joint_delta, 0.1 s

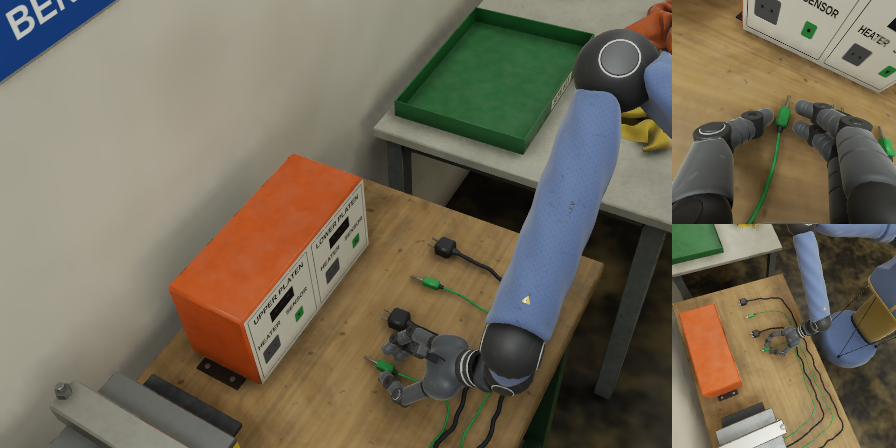R joints 106 18 -128 113 -67 -51 -94, 860 -97 35, 80 -13 -59, 4 -96 27, 26, tips 0 -25 177, 15 23 178, -15 23 178. Torso joints 659. Base. Camera 553 582 1200, 34 -60 -72, -91 -41 -9

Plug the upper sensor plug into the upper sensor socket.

R479510511488508484474484t500510497i500492498m500492498 T502 B500500500
